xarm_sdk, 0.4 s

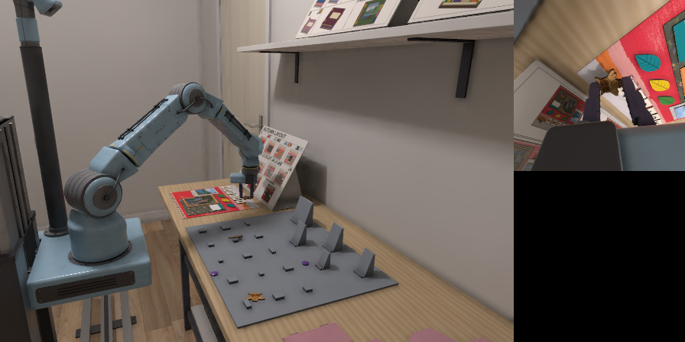R 606 241 50, -1 0 -100, -90 43 1, 30. Base. Camera 114 -1023 541, 37 89 -28, 93 -38 0
arm.set_servo_cartesian([605.8, 240.5, 49.8, 179.7, -0.1, -115.4])
arm.set_gripper_position(352)
base.move(0.0, 0.0, 0.0)

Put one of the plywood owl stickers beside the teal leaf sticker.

arm.set_servo_cartesian([605.4, 243.6, 48.2, 179.9, -0.1, -115.7])
arm.set_gripper_position(253)
base.move(0.0, 0.2, 0.0)
